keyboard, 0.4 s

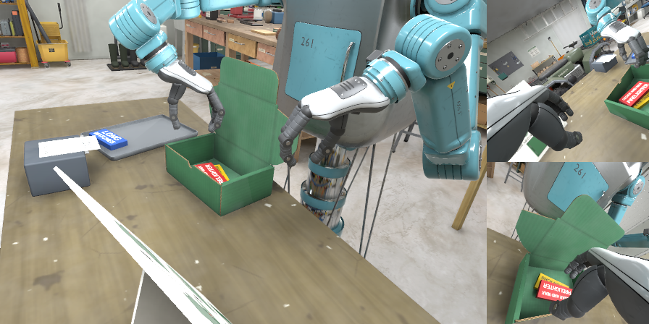R -89 269 684, 0 100 0, 100 0 7, 59, tips 16 10 124, 21 83 125, 4 83 125. L 106 225 468, -22 97 11, 93 17 33, 34, tips 15 -23 124, 21 -71 126, 4 -72 125. Base. Camera 404, 3 46 89, 100 -6 0

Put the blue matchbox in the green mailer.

R> a46 r1 w31 e25 L> x1
